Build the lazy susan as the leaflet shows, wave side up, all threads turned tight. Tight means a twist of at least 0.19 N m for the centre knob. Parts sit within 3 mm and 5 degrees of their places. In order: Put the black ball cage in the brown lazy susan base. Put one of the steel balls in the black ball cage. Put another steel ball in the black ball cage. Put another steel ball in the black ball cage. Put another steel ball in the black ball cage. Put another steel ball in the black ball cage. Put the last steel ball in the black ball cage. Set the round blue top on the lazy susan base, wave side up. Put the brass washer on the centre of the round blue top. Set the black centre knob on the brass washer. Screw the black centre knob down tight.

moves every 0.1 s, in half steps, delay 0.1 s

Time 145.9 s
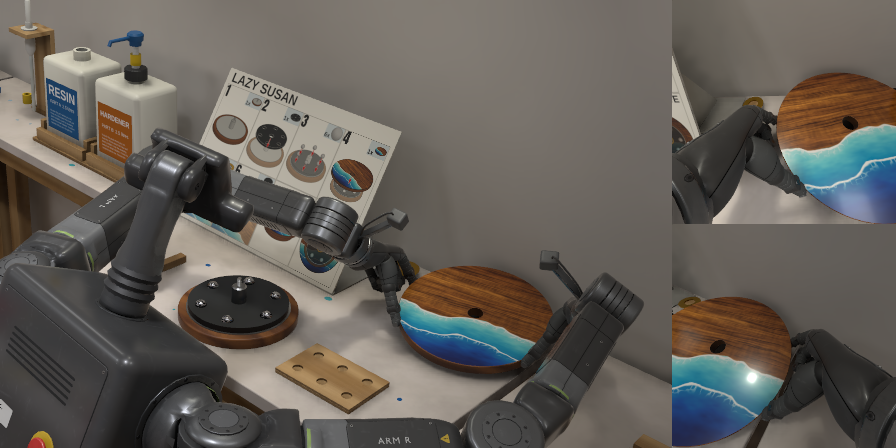C526 R597707586457586525552501585073t515487622i516606623m506544574r491541566l479539560e562684490 L545707611547587483467499406072t514513623i515395624m507456574r490460566l479461560e443666630

Ri505489504
Rt502502501i505489504 Lt505497501
Ri505488504
Rt502503501i505488503
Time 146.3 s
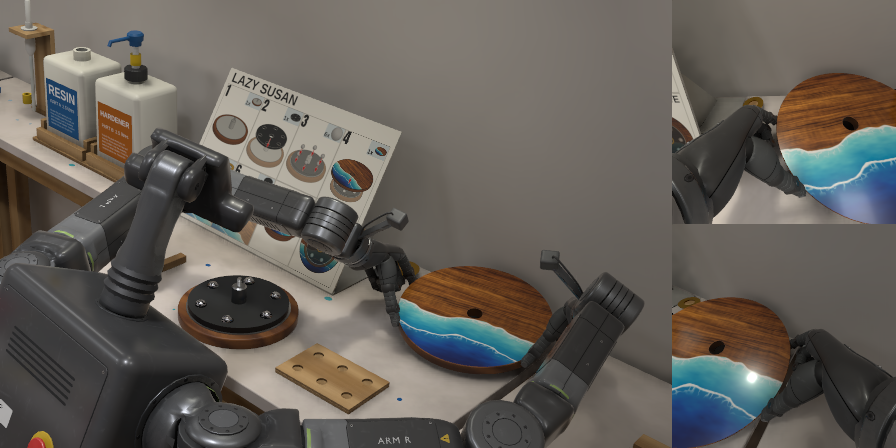C526 R597707586457586525552501585072t515486623i515603625m506544574r491541566l479539560e562684491 L545707611546587483467499406073t514513622i515395624m507456574r490460566l479461560e443666630

Lt506496501
Lt507496501
Rt502504501
Lt508496501
hold
Lt509497501
hold
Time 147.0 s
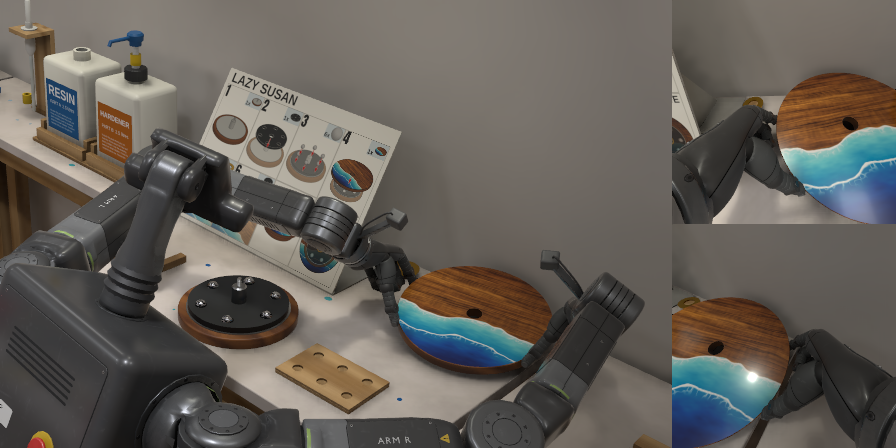C526 R598707586457586525552501585069t515488623i516600625m506544574r491541566l479539560e562684491 L545707611546587483466499406072t514512622i516394624m507456574r490460566l479461560e442666630

hold
Lt509497501i504502501
Rt502504500
Lt508497500
Li504502501
Rt503503501
Lt503496501
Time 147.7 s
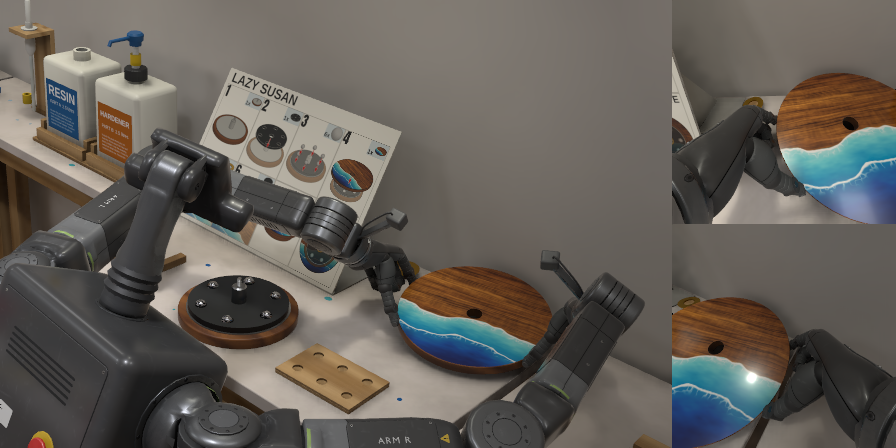C526 R597707586457586525552501585067t514490622i516600625m506544574r491541566l479539560e562684491 L545707611546587483466499406072t514512622i516394624m507456574r490460566l479461560e442666630

Lt505496501
Ri504492502 Lt501495501
hold
Lt506496502
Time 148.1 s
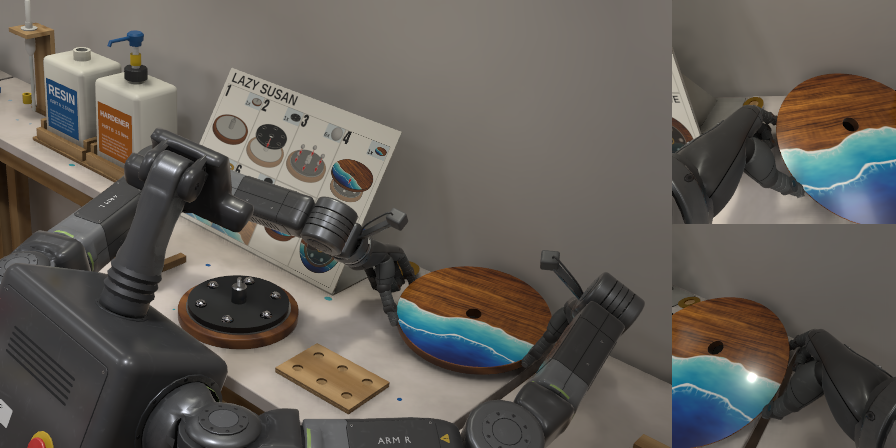C526 R597707586457586525552501585067t515489623i516599625m506544574r491541566l479539560e562684491 L545707611547587483467499406072t512512621i515394624m507456574r490460566l479461560e442666630

Lt506496502
Lt503496502
Rt503502500 Lt507496501
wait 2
Lt507496501i504502500
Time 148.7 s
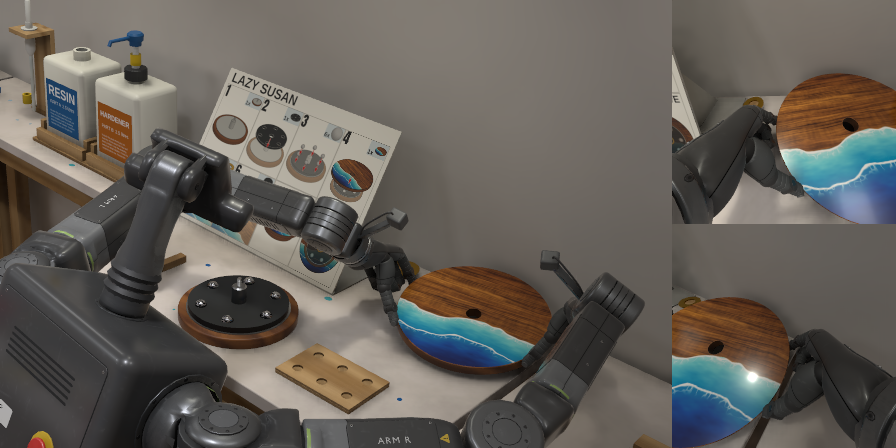C526 R597707586457587525552501586067t515490623i515599625m506544574r491541566l479539560e562684491 L545707611546587483467499406072t512512621i515395624m507456574r490460566l479461560e442666630

Rt504502500 Lt506496501
Li504501500
hold
Li505499500
hold
Lt505496502
Rt504502501 Lt506496502i504499499
Lt507496502i505498499
hold
Li505498499
Lt505496501i505498499
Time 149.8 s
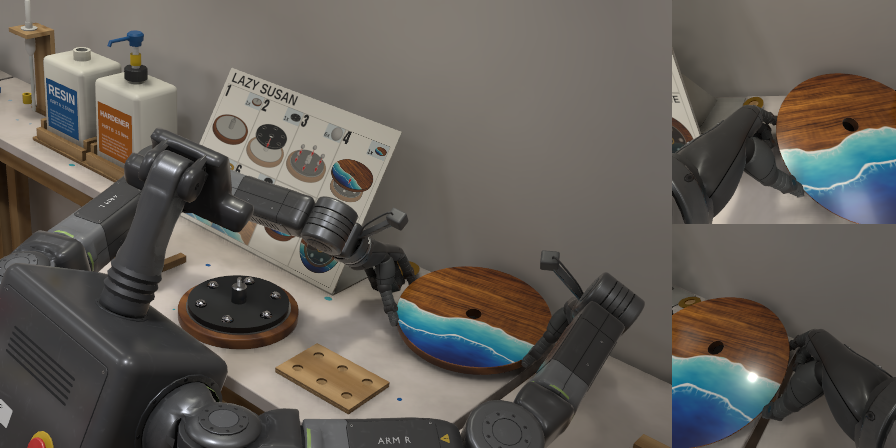C526 R597707586457587525552501586066t515490623i515599625m506544574r491541566l479539560e562684491 L545707611546587483467499406072t512512622i515394623m507456574r490460566l479461560e442666630

R486494506 Lt507496501
Li505497499
Lt507497501
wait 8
Li504497499
hold
hold
hold
hold
hold
hold
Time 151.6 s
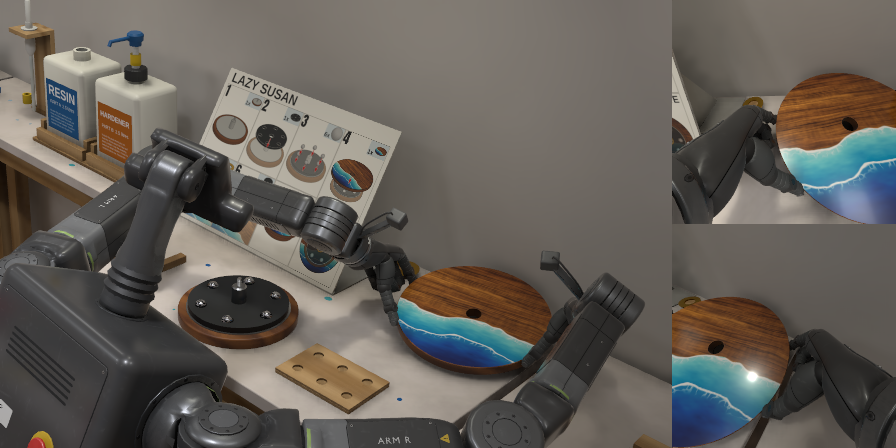C526 R597707586457587525552501586066t515490623i515599625m506544574r491541566l479539560e562684491 L545707611546587483466499406072t512511622i515392623m507456574r490460566l479461560e442666630

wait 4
Li504498499
R486494506 L503494494501502499500
R486502503501494499500 L503500494501504499500
R486510503 L501508493503504497500i504498499
R484516502504494499500 L500514492503504497500t502497501
R483518503 L500516492504502496500t505497501
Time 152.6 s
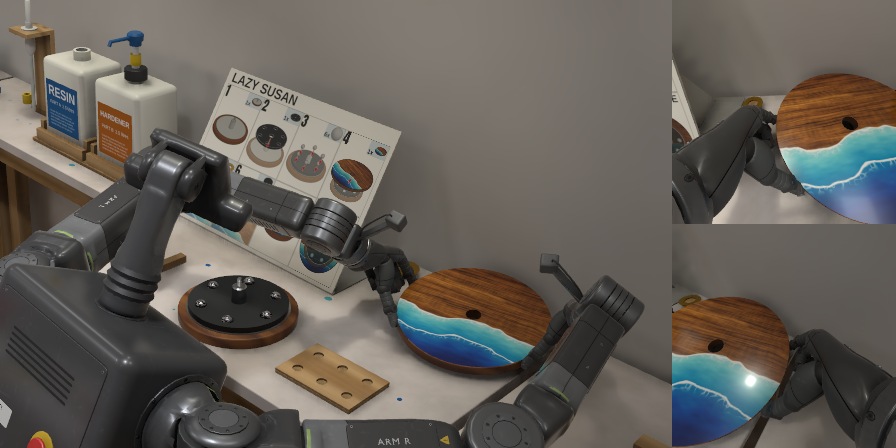C526 R597708586457587525551500586066t516490623i515599625m506544574r491541566l479539560e562685490 L545708611546587483465500406072t513512622i515392623m507456574r490460566l479461560e442667630

R484514502504496499500t502501500 L503512491t501496501
R484508504 L503506491503502497500t504496501
Lt506497501i505499499
L501496493t504497501
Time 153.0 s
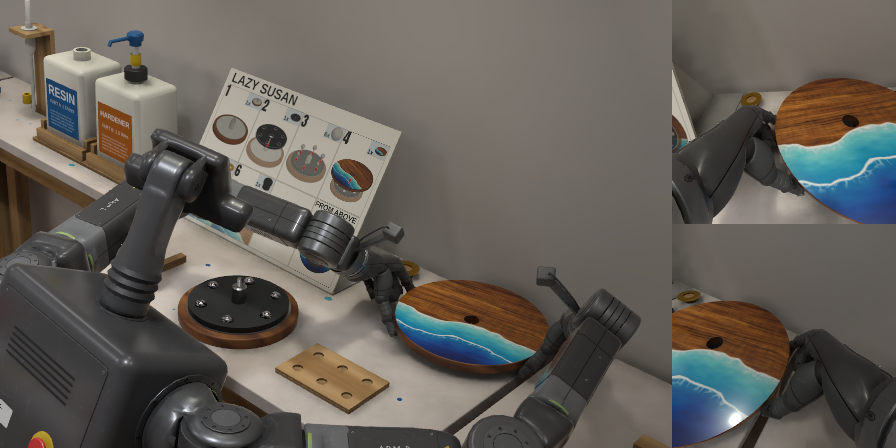C526 R597712585457586527551498586065t518491623i515598626m506544574r491541566l479539560e562688488 L545712611547587484466502406072t513511622i515392623m507456574r490460566l479461560e442669630

Lt505498501
Lt503497501
Lt505497501
Lt504497501
R487496504500496500500 L504494493501502499500t502497501
R484496504500500500500 L507494493501498499500t504497501
R482496507500504500500 L508494491501494499500t500497501e520494488
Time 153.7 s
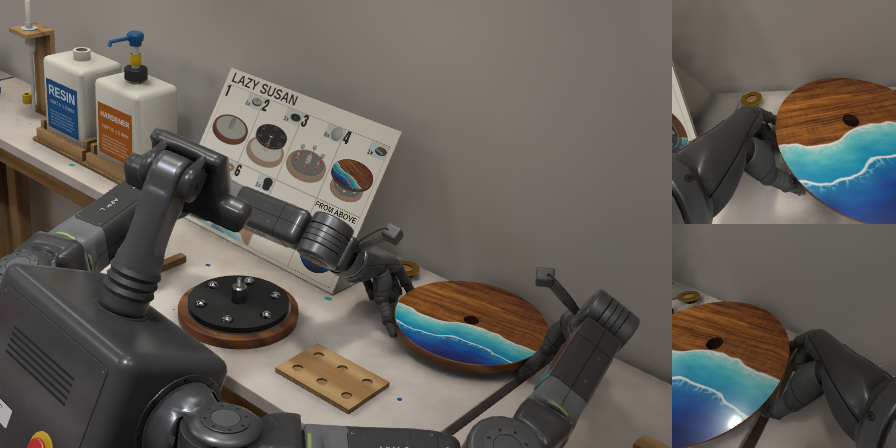C526 R597712585458586527552498586065t517491623i515598626m506544574r491541566l479539560e563688487 L545712611547587485466502406072t514511622i515392623m507456574r490460566l479461560e443669630

R482498507500506500500 L508496491501492499500t506497501i506499499e521494487
R480496509500506500500 L510496490501492499500t507497501
Lt506496501
Lt509496502
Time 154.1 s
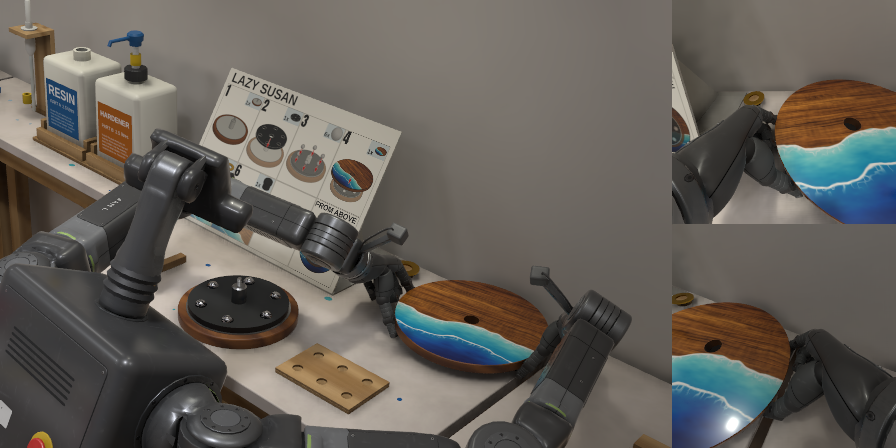C526 R596712586460587530557498582065t513491622i516598626m506544574r491541566l479539560e563688485 L545711610548587487472502404073t510512621i516393623m507456574r490460566l479461560e445668629

hold
Li504498499
hold
hold
hold
Li503498499
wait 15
Ri503493502 Li503498499
hold
hold
hold
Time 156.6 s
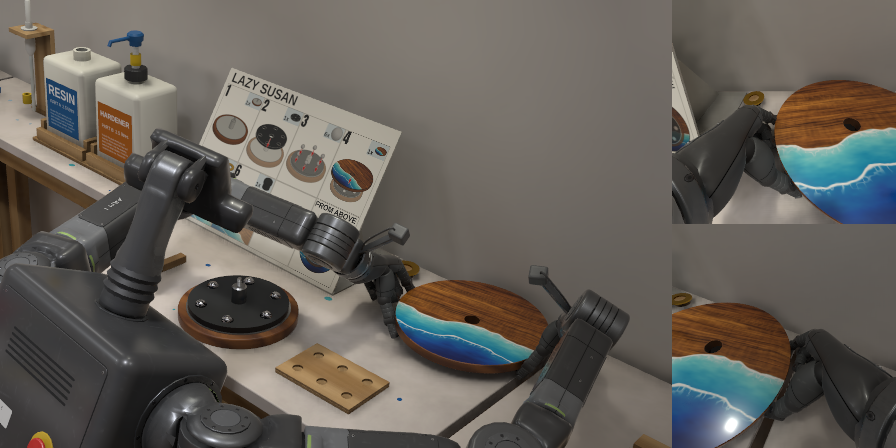C526 R596712586460587530557498582065t512491622i515599626m506544574r491541566l479539560e563688485 L546711610548587487472502404073t509512621i515392623m507456574r490460566l479461560e445668629

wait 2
R485492507i504493502 L506494491
R485488507 L506490491
R483480506 L504482490
R482474504 L503474491
R482470504 L503470491i504499499
R483472506 L503472491
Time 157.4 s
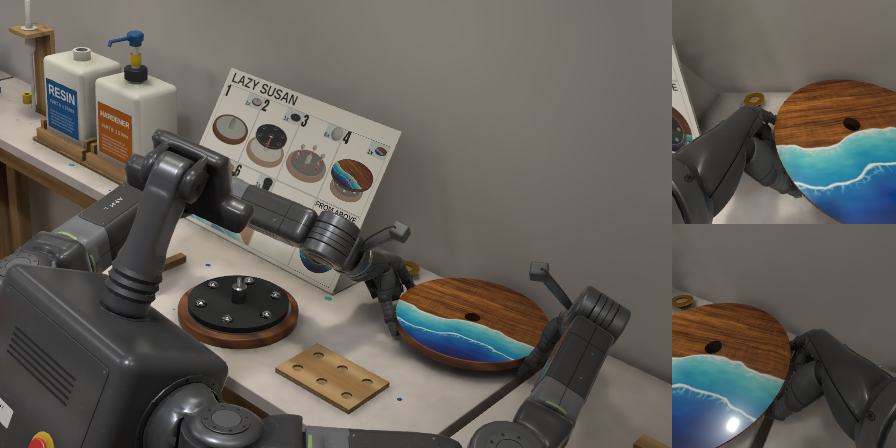C526 R596710585460587530557498582065t512491622i515599626m506544574r491541566l479539560e563687485 L546709610548587488472502404073t509512621i515392623m507456574r490460566l479461560e445667629

R485478507i505494501 L504480493
R485488507
hold
Ri504494502
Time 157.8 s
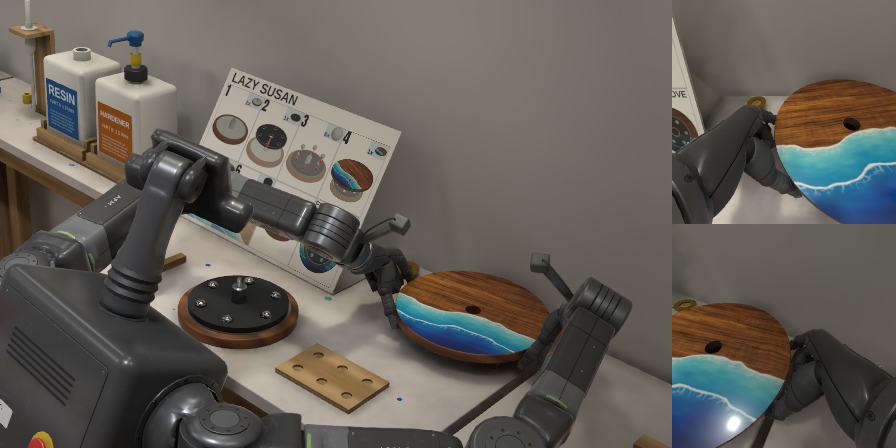C526 R596707585460587530557498582065t512491622i516599625m506544574r491541566l479539560e563686485 L545707610548587488472502404072t509512621i515392623m507456574r490460566l479461560e445666628

Ri504493502
hold
Ri504492502
hold
hold
hold
Li505499499
hold
hold
hold
hold
hold
hold
Li505499500
hold
hold
Li504500500
Li504500500
hold
Li504500500
hold
hold
hold
hold
Li504500500
hold
hold
hold
hold
hold
hold
hold
hold
hold
hold
Li503500500
hold
hold
hold
Li504500500
hold
hold
hold
hold
hold
hold
hold
hold
hold
hold
hold
hold
hold
hold
Li505500500
hold
hold
hold
hold
hold
hold
hold
Li504500500
hold
hold
Li504500500
hold
Li504500500
hold
hold
Li504500500
hold
hold
Li504500500
hold
hold
Li504500500
hold
hold
Li504500500
hold
hold
Li504500500
hold
hold
Li504500500
hold
hold
Li504500500
hold
hold
Li504500500
hold
hold
Li504500500
hold
hold
Li504500500
hold
hold
Li504500500
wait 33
Li503500499
R485490507 L504490493
R482478507 L504476493
R482460507e499480510 L503460494
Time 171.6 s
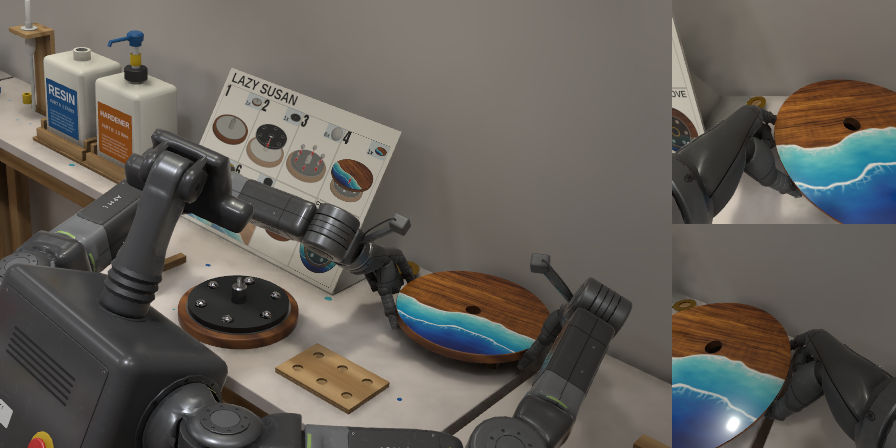C526 R596707585460587530557498582065t512491622i515599625m506544574r491541566l479539560e563686485 L545707610548587488472502404072t509512621i515392623m507456574r490460566l479461560e445666628

R476438505501498499500e499468510 L497438494e501470493
R467424502500500500500 L489424492500502497500e493464493
R448420496 L472420489500504497500i504499500e477462500
R429430492500502500500 L455432486500506500500
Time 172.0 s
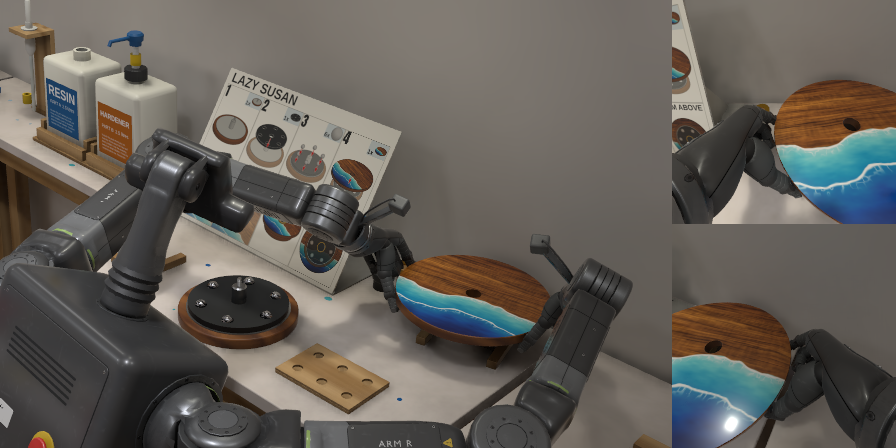C526 R594697585460587530558498582065t512491622i515599625m506544574r491541566l479539560e563680485 L544697610548587488472502404072t509512621i515393623m507456574r490460566l479461560e443660628

R412452487500504500500 L438452487500508500500
R401472484501506501500 L428474485500508497500
R392488484501506501500 L422490485500510497500i505500500
R391492486500504500500 L419492488500510500500i505501500e432500523
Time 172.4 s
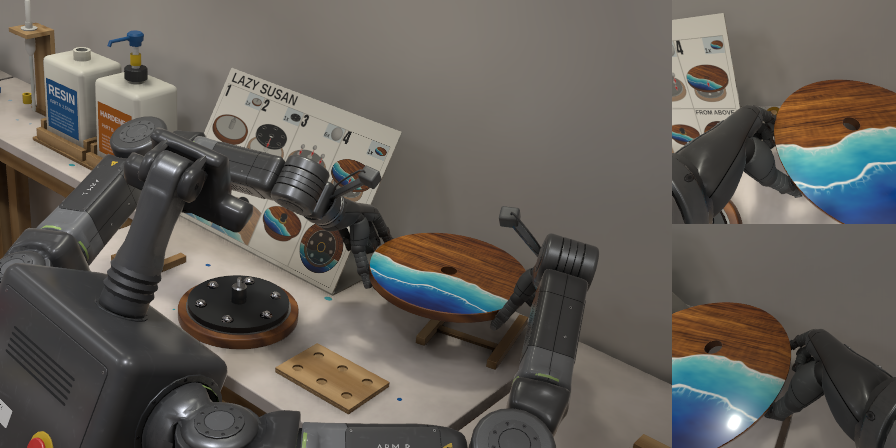C526 R581688581462587532562498579065t512491622i515599625m506544574r491541566l479539560e563678477 L531688608548587486468502405072t509512622i515392623m507456574r490460566l479461560e432657632

R390492487500504500500e497490472 L419492491500510500500
R390492490500506500500e497486483 L419492494500510500500
R391492494501506501500e498488493 L421494495500510500500
R391496497500506503500e500488506 L421496498500510500500
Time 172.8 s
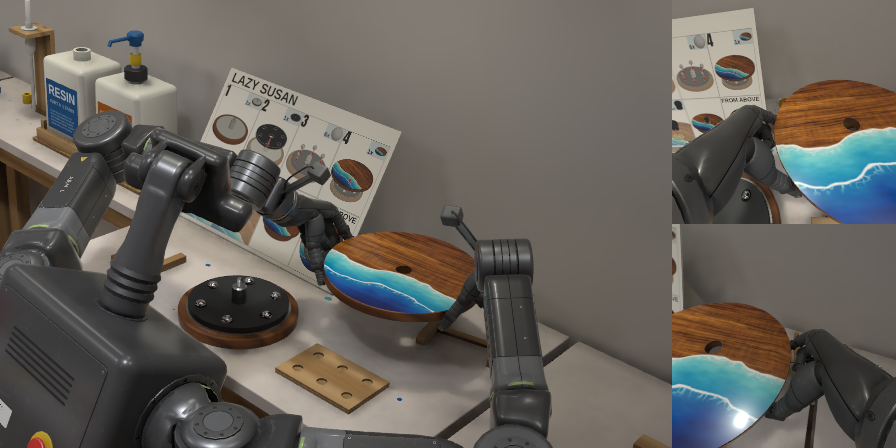C526 R561687577464587534567498575065t511491622i515599625m506544574r491541566l479539560e562676469 L514687607547587483462502408072t509512621i515392623m507456574r490460566l479461560e417657636

R391494500499506501500 L421496501499510499500i505501500
R391492503500504500500 L421494504499512499500
R390492507500504500500 L419494508500512500500
R391494508501506501500i505492502 L421494509500510500500
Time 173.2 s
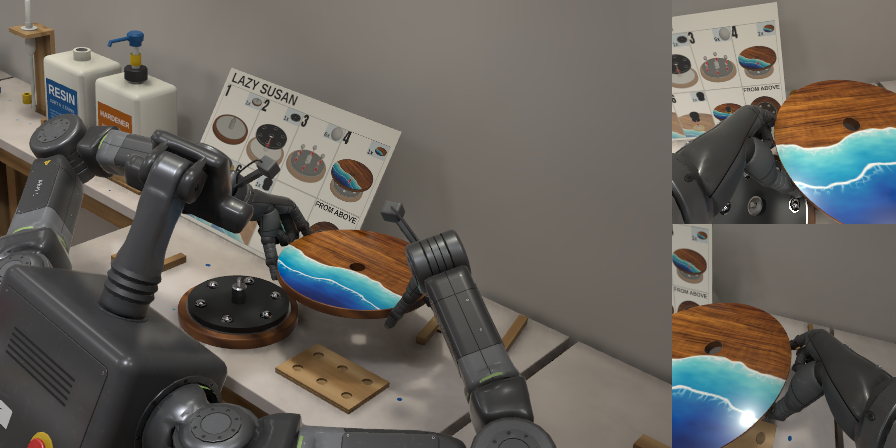C526 R542687576466587536571499570065t511491622i515599625m506544574r491541566l479539560e562674470 L497687609546587479456502410072t509512622i515392623m507456574r490460566l479461560e398662638

R391494511501506501500 L421494512500510500500
R393496515500506500500 L421496515500512500500i505501500e402530480
R393496518500506500500 L422496519500512500500i505502500e402534472
R394494520500506500500 L424496521500510500500e406536464
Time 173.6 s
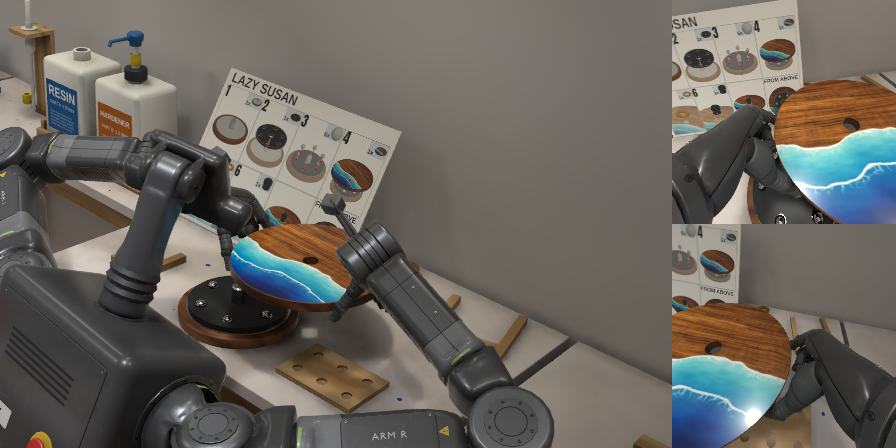C526 R523687578468587538575499566065t511491622i515599625m506544574r491541566l479539560e562669480 L479687613544587476451501413072t509512622i515392623m507456574r490460566l479461560e377668635

R396500521500506500500 L425500522500510500500e410540460
R398502524501504501500 L428504522500512500500
R411516522501504501500 L439518519500510500500
R427530518 L452532512500508500500
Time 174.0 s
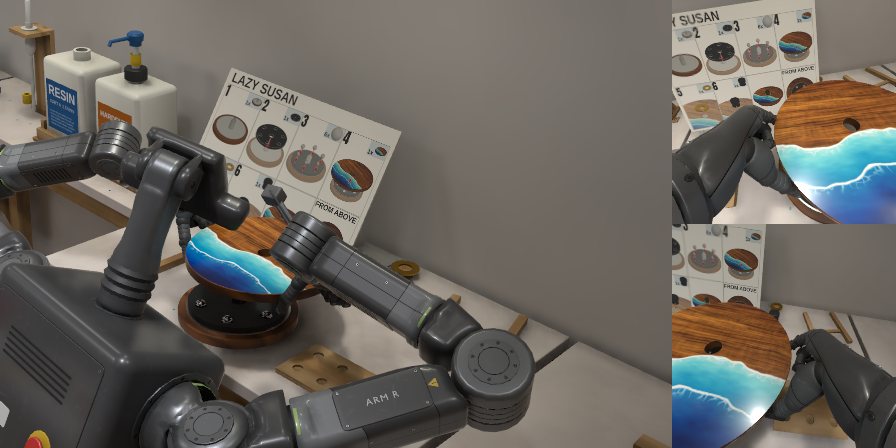C526 R504688581470587539579500561065t511491622i515599625m506544574r491541566l479539560e558661497 L463688619542587473445501416072t509512621i515392623m507456574r490460566l479461560e357677626

R452536512500500500500e482500553 L473538502
R475534506e492508528 L493536493
R487530504e497514517 L504532490
R490524504e500514511 L507526487
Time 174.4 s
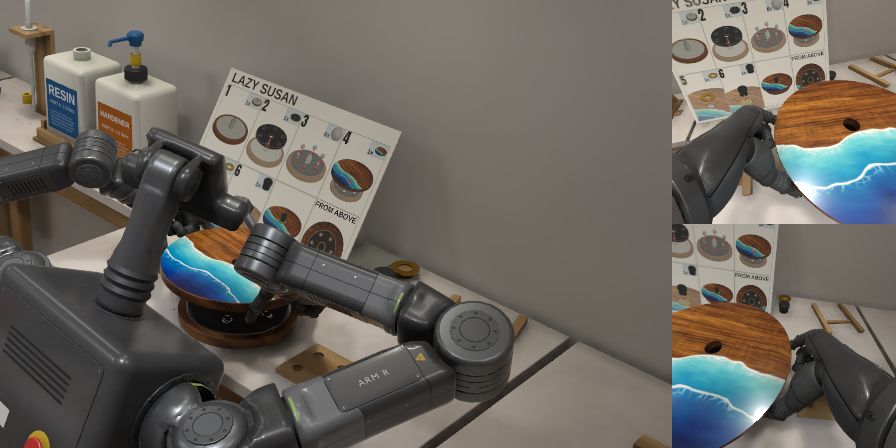C526 R495696583471587539581500559065t511491622i515599625m506544574r491541566l479539560e555661507 L455696622541587472443500418073t509512621i515393623m507456574r490460566l479461560e347682618

R489514503 L506514489
R489502503503498500500 L506502489501502499500
hold
hold
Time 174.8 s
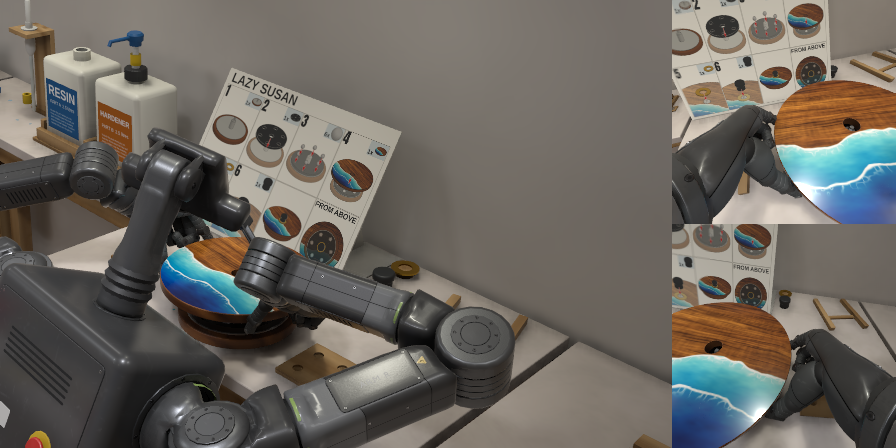C526 R495700583471587540581500558065t511491622i515599625m506544574r491541566l479539560e555663508 L455699622541587472443500418073t509512621i515393623m507456574r490460566l479461560e345682616

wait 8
Li506501500
hold
hold
hold
Ri506492502
hold
Li505501500
hold
hold
hold
hold
Ri505492502
hold
hold
hold
R492494503 L508496486
R493494502
R492494500 L508496483
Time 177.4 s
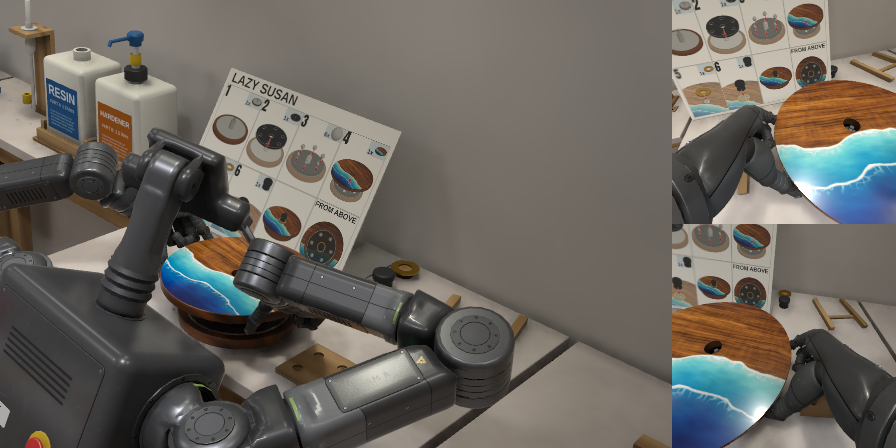C526 R495700583471587540581500558065t511491622i516599625m506544574r491541566l479539560e555663508 L455700622541587472443501418073t509512621i515392623m507456574r490460566l479461560e345682616

L507498484
R492498503 L508502486
R492504503 L507506487
R490508504 L507510487i505500500
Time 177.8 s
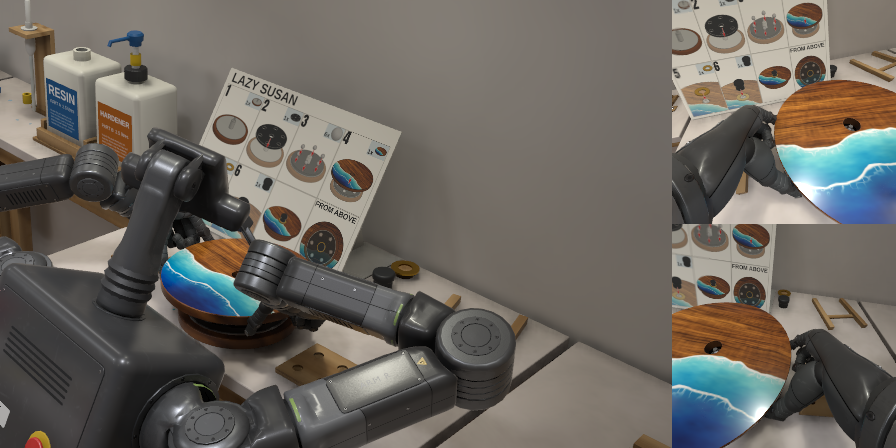C526 R495700582471587540581500558065t511491622i516599625m506544574r491541566l479539560e555663507 L455700622541587472443501418073t509512621i515392623m507456574r490460566l479461560e345682616

R490508504 L507510487i504500500
R490504504 L507506487
hold
Ri504492502
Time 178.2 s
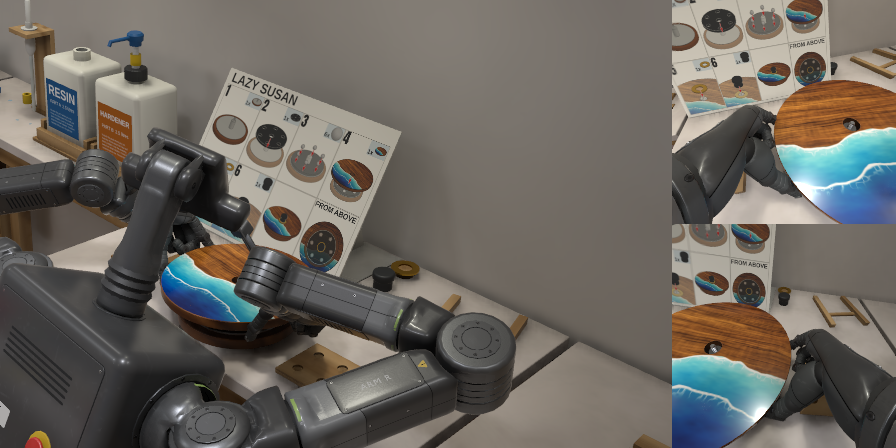C526 R495703583471587540581500558065t511491622i516599625m506544574r491541566l479539560e556665508 L455702622541587472443501418073t509512621i515392623m507456574r490460566l479461560e345683616

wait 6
Li505501500
hold
hold
hold
R490500504i505492502 L506502489
R490508504 L506508489i506501500
R490510504 L508512489
R492508503 L508512489
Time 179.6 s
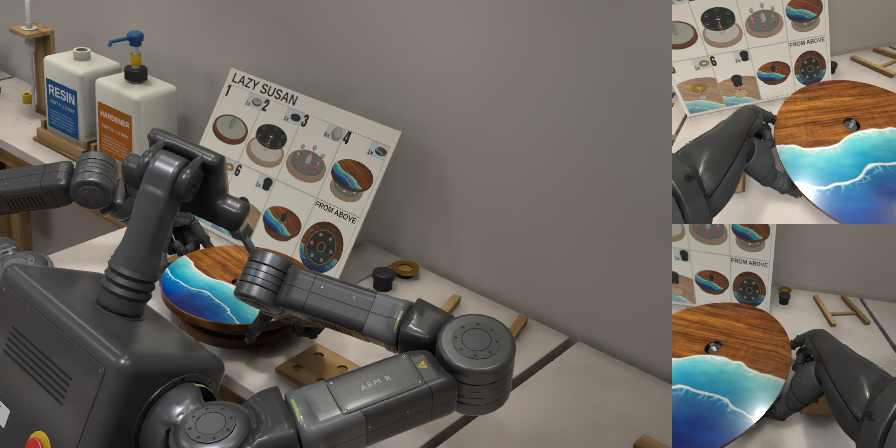C526 R495704583471587540581500558065t511491622i515599625m506544574r491541566l479539560e556666508 L455704622541587472443501418073t509512621i515392623m507456574r490460566l479461560e344683615

R492506503503496500500 L506508489
R493506502503494500500 L503506489501504499500
R494504500500492500500 L503504491501506499500
R496504499500492500500 L500506494500508500500
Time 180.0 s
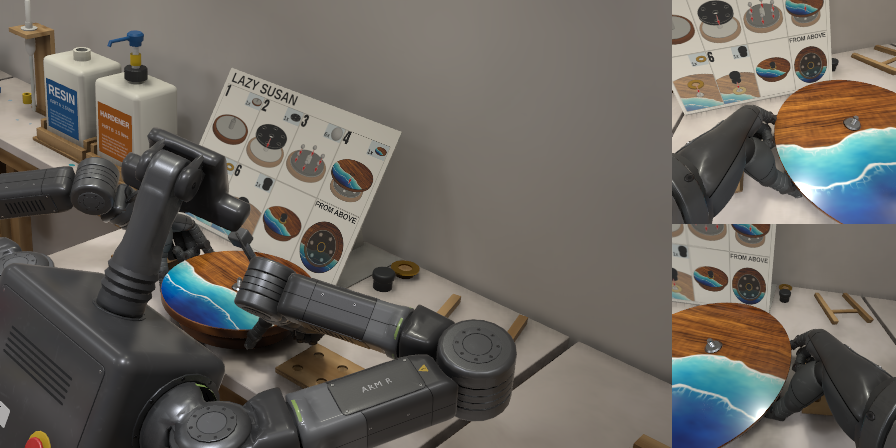C526 R495706582471587540580500559066t513491622i516599625m506544574r491541566l479539560e557668507 L455706622541587472442501418073t511512622i516392623m507456574r490460566l479461560e343683614

R499504499500492500500 L499506496500508500500i504501500
R501504496500490500500 L497506497500508500500e497508500
R501502493500490500500 L496502499500508500500t503497501i502500500
R503500491t500500501 L494500500500508500500t500498500
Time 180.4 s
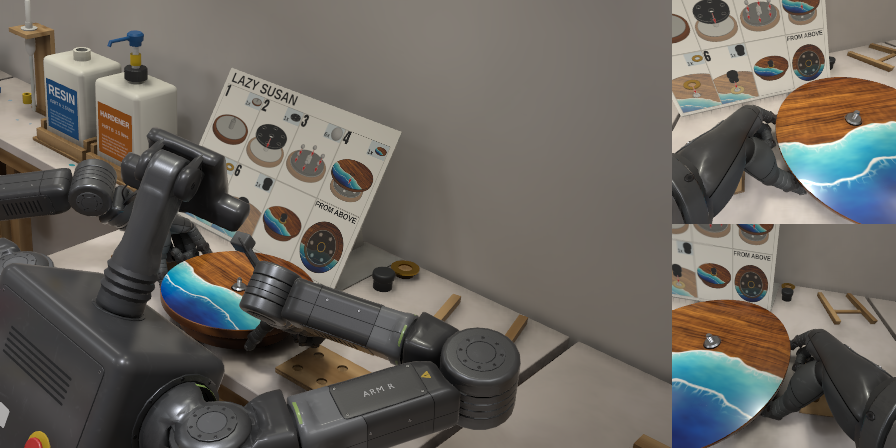C526 R496707582469587539578500562064t518491623i518596626m506544574r491541566l479539560e558669505 L454707622540587470439501421070t516510622i518393624m507456574r490460566l479461560e342684613

R504498490t498498501 L493498502t502500500i501499499
R506496489t497497501 L492496503t499503501
R510492484i499499500 L487492507t498503500i500497498
R514488483t499499500i497508499 L482490510t499503500i497497499
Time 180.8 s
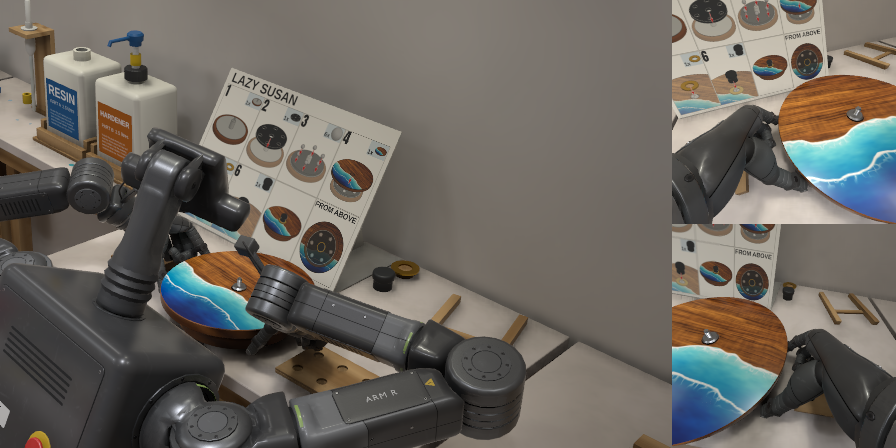C526 R497708580468587538576500565064t516489623i520592627m506544574r491541566l479539560e559670502 L453708623539587469436501423068t518509623i519396625m507456574r490460566l479461560e341684612

R515478481i495513497 L482478513t498502500i496497499
R512466481i497512497e505480469 L483464512i497498499
R510444484i498506498e501468473 L487442507
R506432491e496458482 L493432502
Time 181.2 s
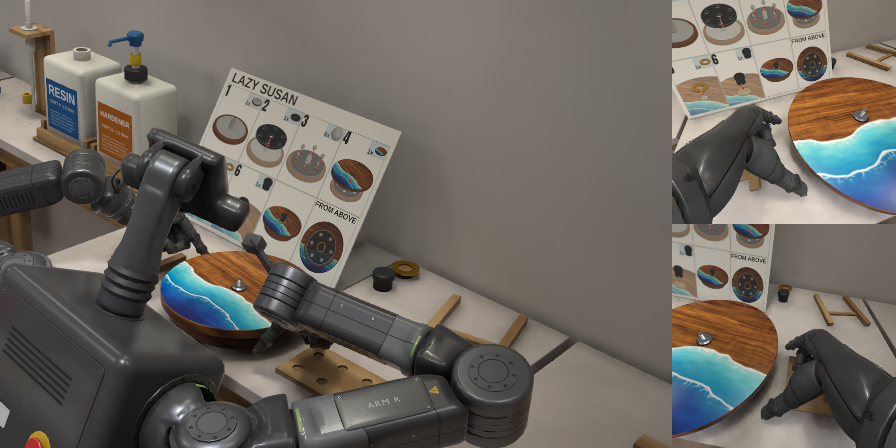C526 R500704577468587538576500565070t515488623i516602625m506544574r491541566l479539560e560668496 L450704626539587469436501423072t515513623i516395624m507456574r490460566l479461560e340685610

R501452496 L499452499
Ri500501500
R500498497
hold
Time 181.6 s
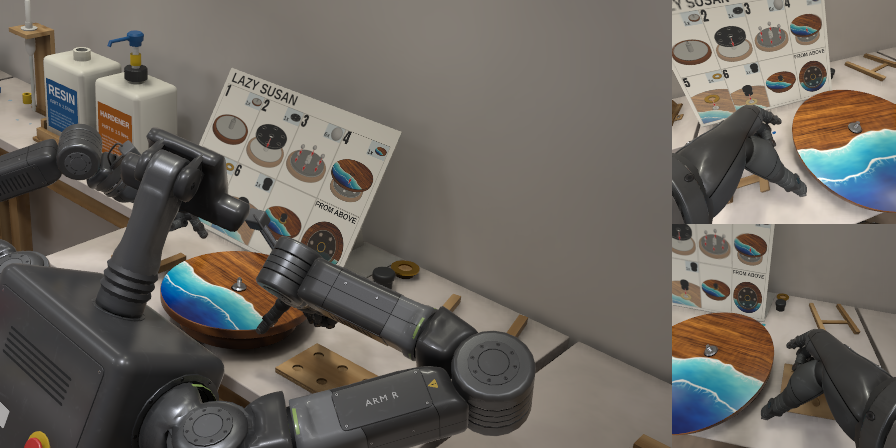C526 R500695576468587538576500565071t515488623i515605624m506544574r491541566l479539560e559662494 L449695627539587469436501423072t515513623i515395624m507456574r490460566l479461560e342684612

L500496497
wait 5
R503498497 L501498496
R504498496
hold
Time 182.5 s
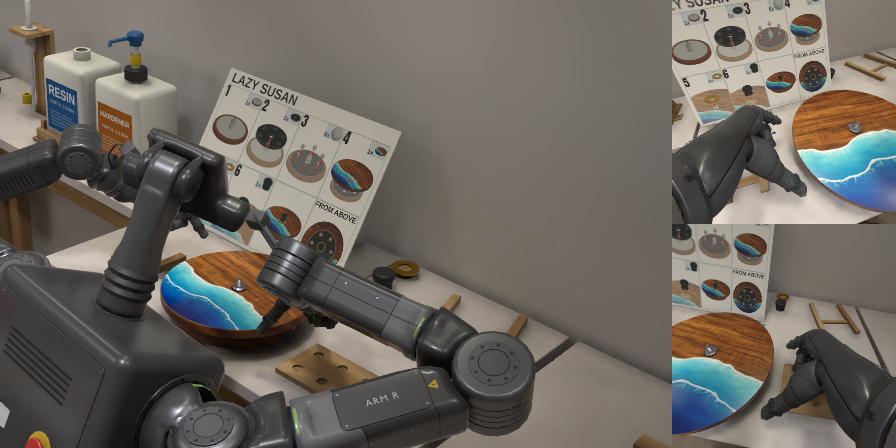C526 R500695576468587538576500565071t516488623i515604624m506544574r491541566l479539560e559663494 L449695627539587469436501423072t515512623i515395624m507456574r490460566l479461560e342684612

hold
hold
hold
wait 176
R513484484499496496500t500508501i500496501 L517480497504498507500t500494501i500504501
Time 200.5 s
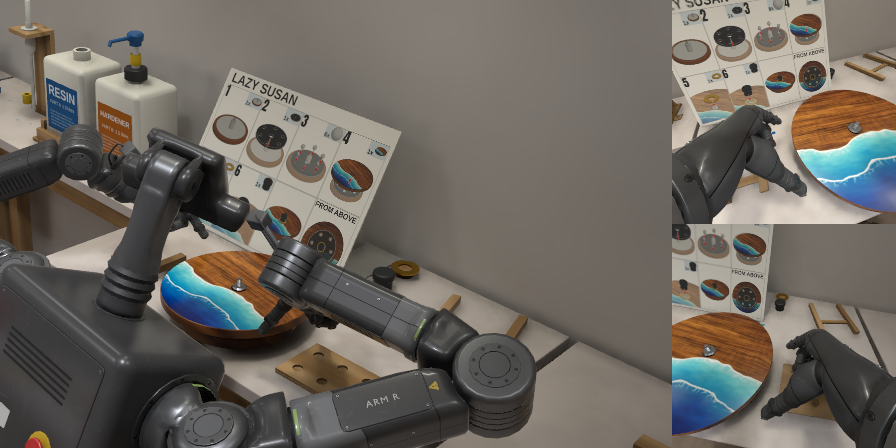C526 R501695576468587538576500565071t516488623i515604624m506544574r491541566l479539560e559663493 L449695626539587469436501423072t515512623i515395624m507456574r490460566l479461560e342684612

R531470471494490492500t500514501i500491501 L538464495509494514500t500489501i500509501
R552456458490486487500t500515500i500488501 L568458488516492521500t500485501i500512501
R567454454486484483500t499507500i499493499 L589464480519490527500i500510500
R580460458486484480500t499504499 L604476473519490529500i499511492e664422587
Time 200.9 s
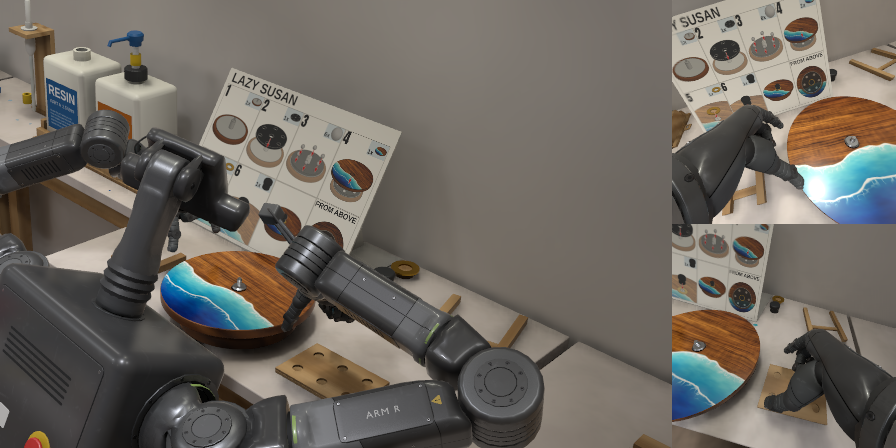C526 R511688568473592529570498571049t516503624i515590627m506544574r491541566l479539560e560661481 L461688625528594479440500420052t515499625i515408625m507456574r490460566l479461560e361675629

R587472468486484480500t500506500i500503500 L609488469519488529500t500498499i500507493
R593482476484484482500t501517499i501489501m500500497r499500497l500501498 L608494466519488527500t500500497i500504492
R597490480484484482500t500503501i500496500m500499500r499500500l500500499 L611500466519488524500t500498495i500501495
R599492485486484480500t500510500i501485499m500500498r500500498l500500499e498512479 L610500467516488521500t500495493e661436492
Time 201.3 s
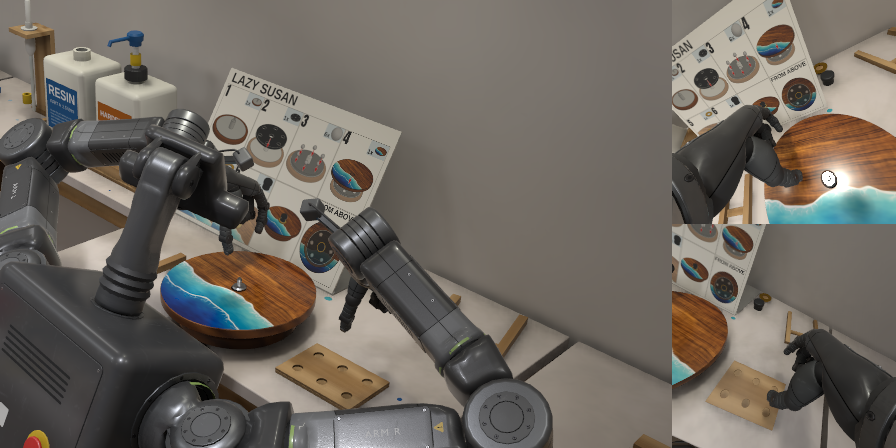C526 R528684563481597518562498578038t516512624i515586627m506544573r490541565l479539559e560663472 L480687621512599491447498415045t515496624i515415618m507456574r490460566l479461560e388663637

R597492483486482480500t501518499i502478497m500500497r500500497l500500498e500512475 L610500467512486517500t500496493i500501498e650442475
R596492482486482480500t499492499i500506498m500500501r500500501l500500501e500510477 L607502470509482511500t500496494
R592490483487484482500 L607506473506482508500t500497500i500504499l500500499
R576496488488488483500t498482499m500500503r500500502 L604510476503482503500t500500499i499500500l500501500
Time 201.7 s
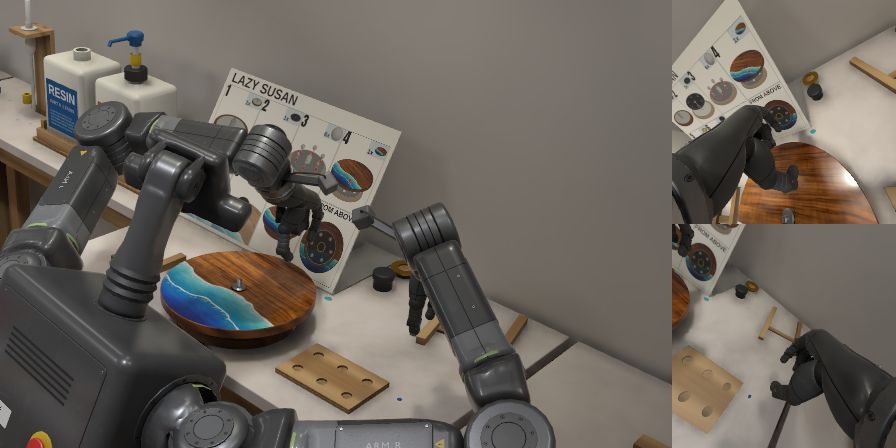C526 R551683559494600505551499586036t515512624i516583625m506543573r490540565l478539559e560665465 L506688615500600499458499409038t515490616i515417615m507456574r490460566l479461560e427651632

R556496491493490487500r500500501 L606512480501480499500t500500498i500499500
R530496495496494493500 L603514489501480499500e603502446
R508496497t500499500 L600516500501480499500e595506442
Rt501499500 L594518519500480497500e583516447
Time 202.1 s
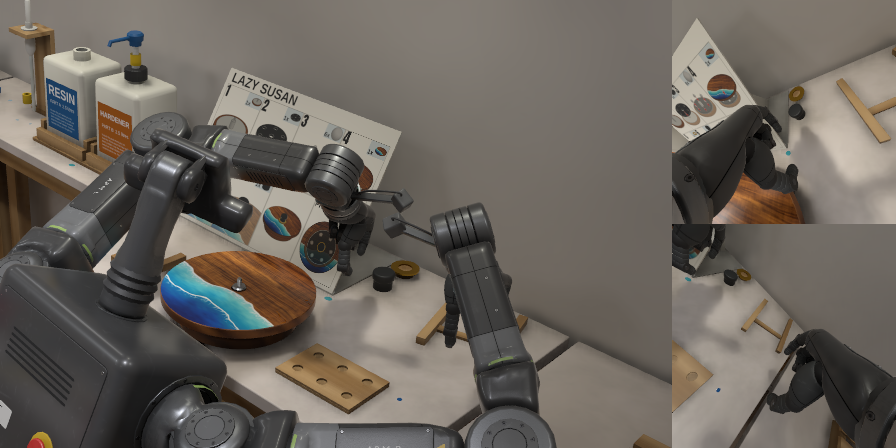C526 R560683558499600501547500588047t514505623i515589624m506543574r490540566l478539560e560666464 L525691612499600500470500405038t516489614i515417615m507456574r490460566l479461560e444651624

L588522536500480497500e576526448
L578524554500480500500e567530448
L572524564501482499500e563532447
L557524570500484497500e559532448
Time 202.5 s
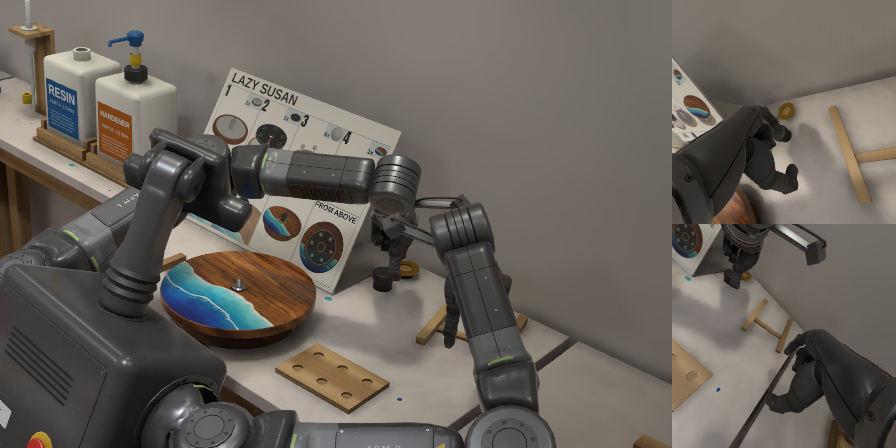C526 R560683558499600500547500588047t515504623i515589624m506543574r490540566l478539560e560666464 L545697622498600500486500401038t515489614i515416615m507456574r490460566l479461560e463656610

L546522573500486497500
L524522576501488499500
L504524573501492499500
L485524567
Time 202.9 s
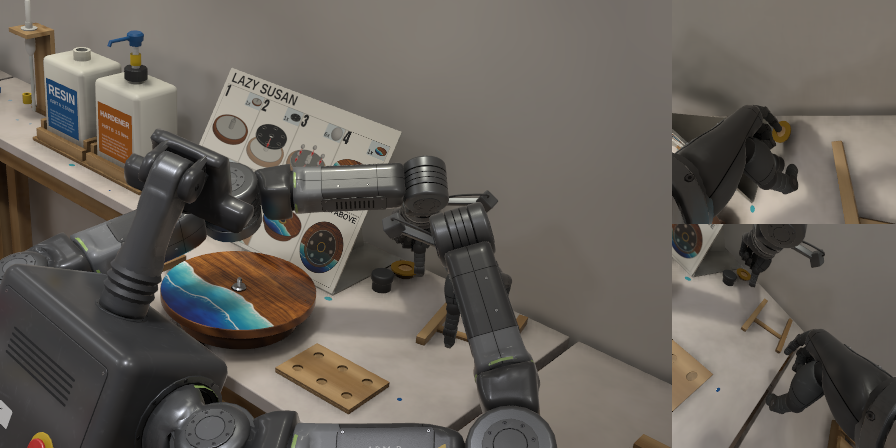C526 R560683558500600501547500588047t515504623i515589624m506543574r490540566l478539560e560666465 L552701635499600500495499400038t515489614i515416615m507456574r490460566l479461560e471661602

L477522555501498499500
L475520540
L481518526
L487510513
